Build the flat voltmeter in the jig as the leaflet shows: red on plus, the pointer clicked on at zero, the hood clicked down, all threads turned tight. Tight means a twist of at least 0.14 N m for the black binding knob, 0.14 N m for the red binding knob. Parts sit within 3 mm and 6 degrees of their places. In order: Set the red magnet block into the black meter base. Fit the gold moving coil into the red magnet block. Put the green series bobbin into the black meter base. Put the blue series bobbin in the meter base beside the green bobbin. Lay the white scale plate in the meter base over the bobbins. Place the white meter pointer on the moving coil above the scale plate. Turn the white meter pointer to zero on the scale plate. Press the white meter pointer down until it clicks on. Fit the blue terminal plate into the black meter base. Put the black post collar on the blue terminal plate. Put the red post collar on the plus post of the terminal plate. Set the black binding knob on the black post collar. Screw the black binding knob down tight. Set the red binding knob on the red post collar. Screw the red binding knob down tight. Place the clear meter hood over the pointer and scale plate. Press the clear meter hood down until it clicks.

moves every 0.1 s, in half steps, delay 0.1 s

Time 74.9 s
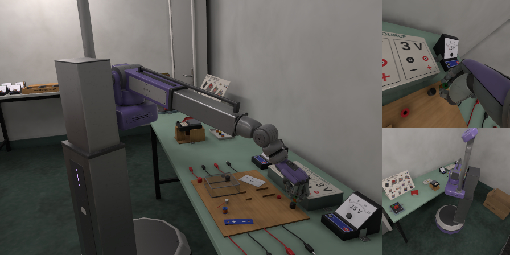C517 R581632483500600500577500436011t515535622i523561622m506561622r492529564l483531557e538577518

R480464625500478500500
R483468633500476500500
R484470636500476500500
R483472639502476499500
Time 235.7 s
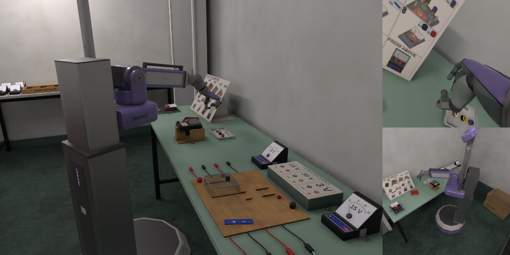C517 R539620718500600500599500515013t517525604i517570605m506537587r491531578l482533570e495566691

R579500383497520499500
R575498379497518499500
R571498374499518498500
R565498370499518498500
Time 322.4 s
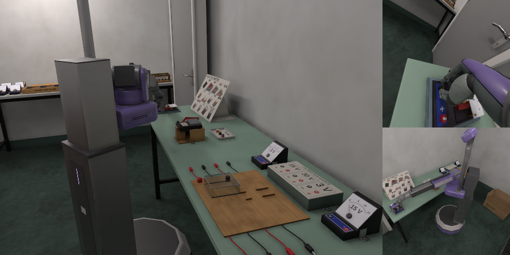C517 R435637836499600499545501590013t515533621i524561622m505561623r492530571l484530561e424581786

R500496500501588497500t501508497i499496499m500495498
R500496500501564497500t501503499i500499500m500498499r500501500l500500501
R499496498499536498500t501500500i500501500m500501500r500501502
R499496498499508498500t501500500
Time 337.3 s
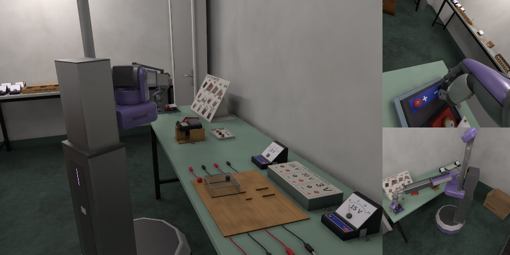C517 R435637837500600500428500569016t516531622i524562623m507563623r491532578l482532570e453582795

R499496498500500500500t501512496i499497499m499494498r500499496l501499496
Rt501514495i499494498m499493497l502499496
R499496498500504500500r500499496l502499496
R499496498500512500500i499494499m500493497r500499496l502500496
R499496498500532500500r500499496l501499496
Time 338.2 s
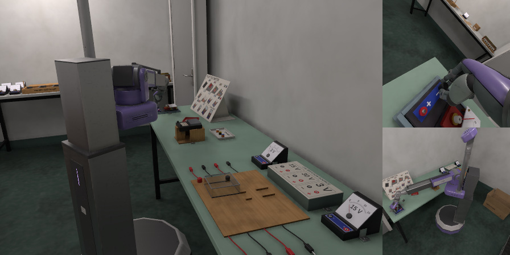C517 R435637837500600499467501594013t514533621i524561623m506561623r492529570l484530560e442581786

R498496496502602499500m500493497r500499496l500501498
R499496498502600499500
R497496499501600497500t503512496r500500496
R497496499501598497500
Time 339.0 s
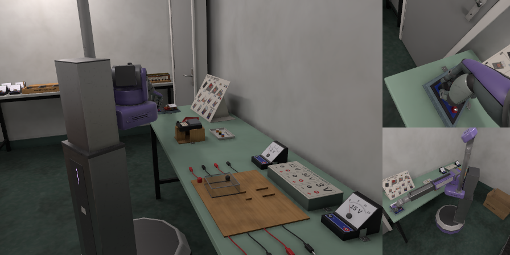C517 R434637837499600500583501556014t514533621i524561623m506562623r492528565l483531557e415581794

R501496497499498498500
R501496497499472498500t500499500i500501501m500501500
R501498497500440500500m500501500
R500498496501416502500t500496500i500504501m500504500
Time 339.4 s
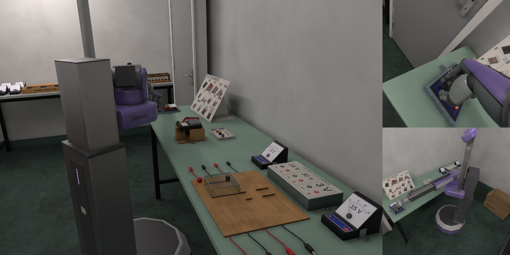C517 R434637837500600499577500564017t514531622i524563623m506564623r492528566l483531557e418581790

R500498496501404502500i500503500
R503496497500400500500t500498500
R504496498502400499500t501499500i500502500r500501505l499501504
R504496498503400501500r499501506l499500508
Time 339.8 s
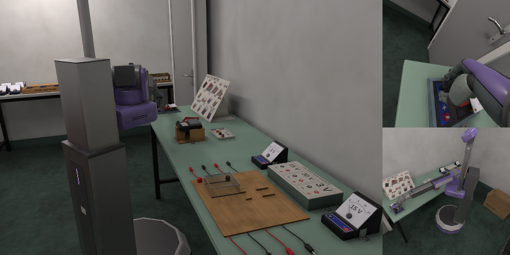C517 R434637836501600498520501598024t514528622i524566623m506568623r492528566l483531557e433581784

R504496498502400504500r500500506l500499508
R503496501502402504500t501503501i500495500m500496500r499502508l500501510
R503496501501406502500t500504500i500493499m500494499
R502496499501422502500t500505500m500494500
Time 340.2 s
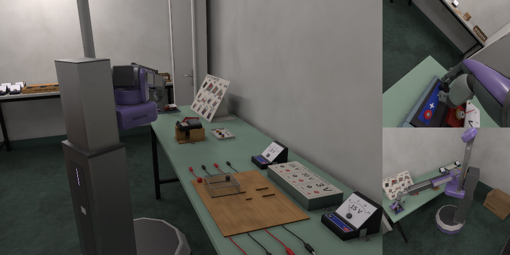C517 R435637837501600500453501588021t515529622i524565623m506566623r491530576l482531568e448581790

R499496498499448503500t500505500i500495499m500495500
Rt500501500i499501500m500501500
R501496497498502501500t500505498i499499500m500498499r500500498l500500499
R500496496500532500500t501510496i499496499m500496497r501499496l501499497
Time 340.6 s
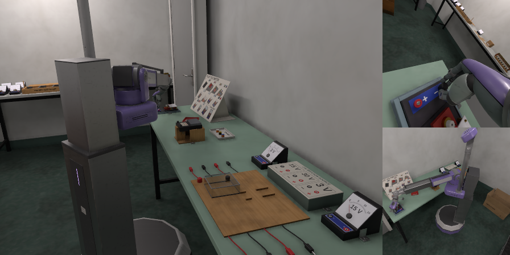C517 R435637837501600500429501570016t515532622i524562623m506563623r491531579l482532570e452581795

R498498496500562500500t501513495i499493498m500493497l502499496
R498498496500584500500t501511496r500499496l502500496
R499496498500596500500t502512496m499492497r500499496l502500496
R499496498502600499500i499494499r500499496l501499496
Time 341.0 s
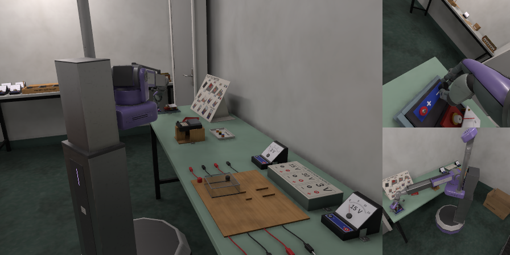C517 R435637837500600499467501594013t514534621i524561622m507562622r492530575l483531565e442581786

R499496498502600499500r500499496l501499496
R497496499502600499500r500499496l500499496
R497496499501600497500t503511496r500499496
R497496499501600497500m500493498r500499496l500500498
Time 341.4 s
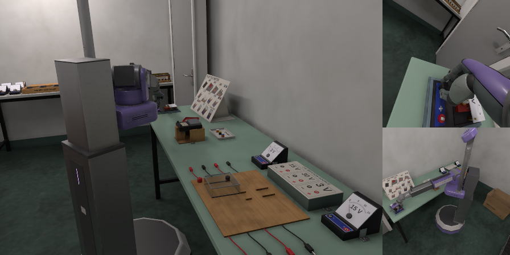C517 R434637837499600499536501593012t514534621i524561623m506562622r492529570l484530560e426581785

R498496501501596497500r500499496l500501498
R500496500501578497500t502506498i499497499m500497499r500500499l500500499
R500496500499550498500t499500500i500501500m500500499r500501502l500500501
Rt499500500m500501500
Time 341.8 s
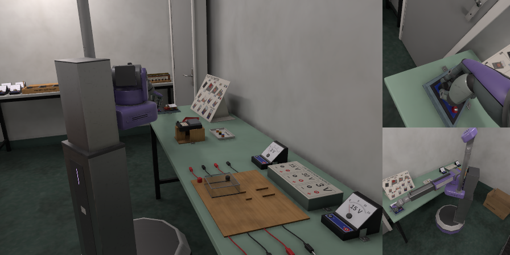C517 R434637837499600500583500556013t514533621i524561623m506562623r492528567l483530558e415582794

R499496498499498498500t500499500
R501496497499470498500i500501501m500501500
R501496497500440500500t501499499
R501498497501416502500t500496499i500504500m500504499
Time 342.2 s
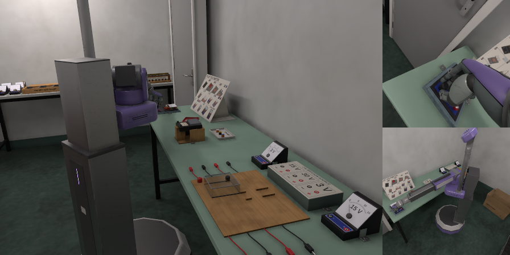C517 R434637837500600499577500564017t514531622i524563623m506564623r492529570l483530559e418581790

R501498497501406502500t500496500i500503500m500504499
R503496497500400500500t500498501l500500501
R503496497503400501500t501499501i500502500m500500501r500501504l500501506
R502496499503400501500r499501506l499501507
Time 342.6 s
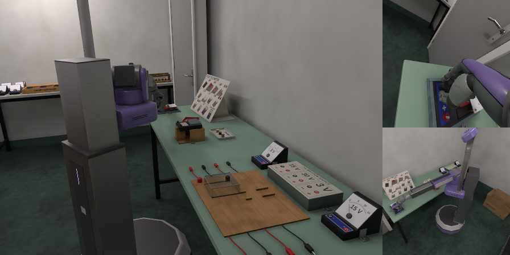C517 R434637836501600498520502598024t514528622i524566623m506568622r492529570l483530560e433581784

R502496499501400502500r499502506l499501505
R503496501501400502500t501504500i499495500m501499500r499502505l499502507
R503496501502406504500t501505500i499493499m501495500
R502496499502424504500i500493499l500501504
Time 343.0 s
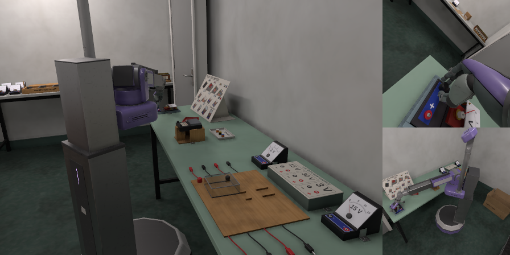C517 R435637837502600500453501588021t515530622i524565623m506566623r491531578l482532568e448581791

R501496497499448503500t500504500i500495499m500495500
R501496497499474503500t500499500i500502500
Rt500505499i499499500m500497499r500499498
Rt500510496i499496499m499495497r501499496l501499497
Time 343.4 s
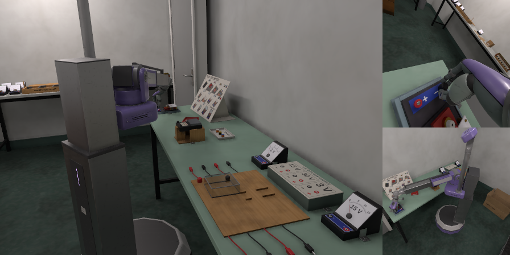C517 R435637837500600500428500569016t516531622i524562623m507562623r491532579l482532570e453582795

R499496498500500500500t500512496i499495499l501499496
Rt500509497i499497499m500496498r500499496l502499496
R499496498500504500500r500499496l501499496
R499496498500512500500r500499496l501499496
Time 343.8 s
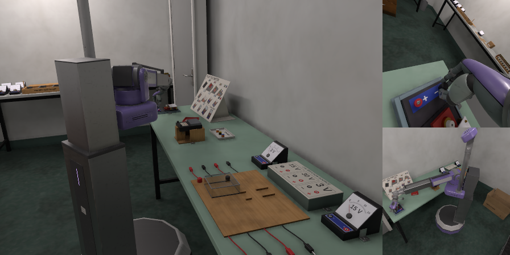C517 R435637837500600500428500570014t516533622i523562622m506562623r492531575l483531565e453582795

R499496498500532500500r500499496l501499496
R498496496500560500500t500508497r500499496l501500496
R500496496500584500500t500509497r500499496
R500496496502596499500t501510496i500496499m499494498r500499496l500500498
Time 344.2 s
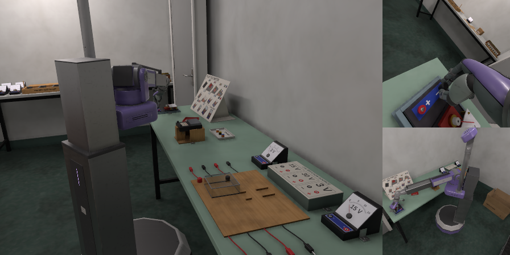C517 R435637837500600499460501591014t514533622i523562622m507563623r492529570l484530560e446582788

R498496496501598497500t502511496i500495499m499493497r500499496l500500498
R497496499501600497500t502511496m499492497r500499496
R497496499501600497500t502511496i499495499m500492497r500500496l500501499
R497496499502600499500l500501499
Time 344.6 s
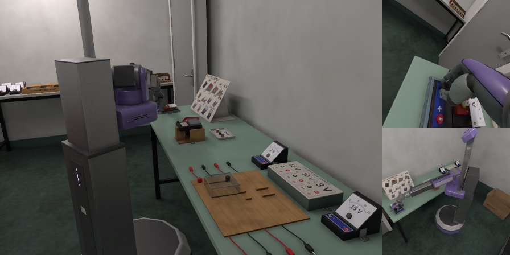C517 R434637837500600499528501596013t514534621i524561622m506562622r492528566l484531557e430581784

R499496498501600497500i499495499r500500497
R500496500499596498500
R500494500499578498500t501506499i499497500m500496499r500500499
R500494500499550498500t500501500i500501500m499500500r500500501
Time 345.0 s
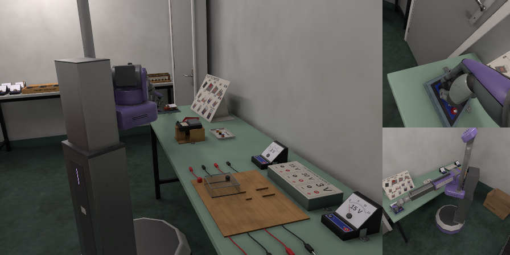C517 R434637837499600500580501560013t514533621i524561623m506562623r492528565l483531556e416582792

R499496498t500500499i500501500m500501500
R501496497499498498500t501500500i500501500
R501496497500470500500t501499500i500501500m500501500
R501498497500440500500i500502500
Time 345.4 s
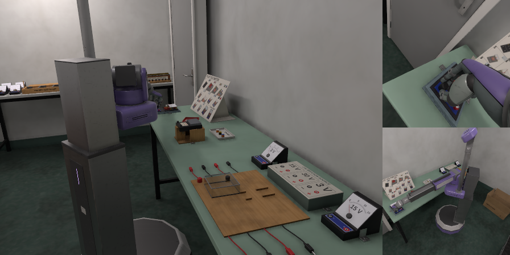C517 R434637837500600500580500559017t514532622i524563623m506564623r492528566l483531557e415582792

R501498497500416500500t500497499i500503499m500503499
R501498497500404500500i500502499m500502499
R503496497500402500500t500498500i500501500r500500501l500500502
R503496497501400502500t501499501i500501501r500502505l500500507
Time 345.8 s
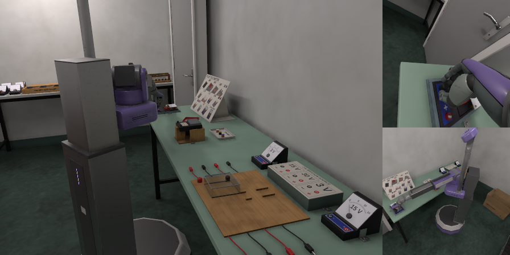C517 R434637837501600499530501595022t514529621i524565622m506566622r492528566l483531557e428581785

R504496498501398502500t501499501m500501501r500501506l499500505
R504496498501398502500i500501500l499501509
R502496499501402502500t501503500i500498500m500498500r499502507l499501509
R502496499502404504500t500505500i500495500m500495500r499502506
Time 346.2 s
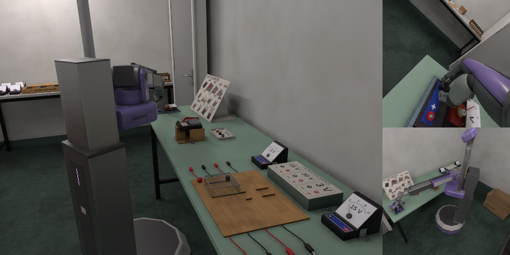C517 R435637836502600499461502592023t515529622i524566623m506567623r492530574l482532566e445581788

R502496499502422504500t500505500i500496500m500495500
R500496500501450502500t500504500i500495499m500495500
Rt500499500i500495499m500499500
R499498498499502503500t500503499i499499500m500499499
